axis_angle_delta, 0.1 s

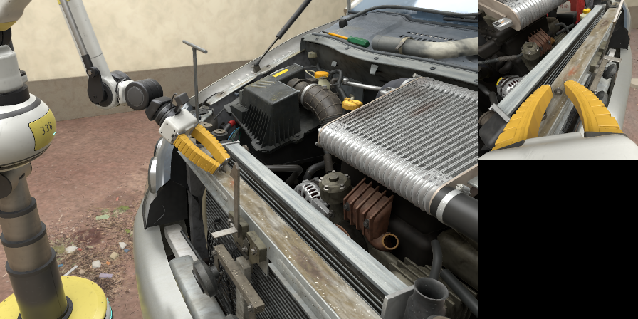R 706 -279 1048, 74 -36 -57, -44 -90 0, 26. Camera 755 -1155 1480, -1 90 -43, 100 1 0

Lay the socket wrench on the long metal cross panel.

position: 0.0 0.0 0.0; rotation: 0.82 -0.06 0.57 0.1; gripper: 2.6
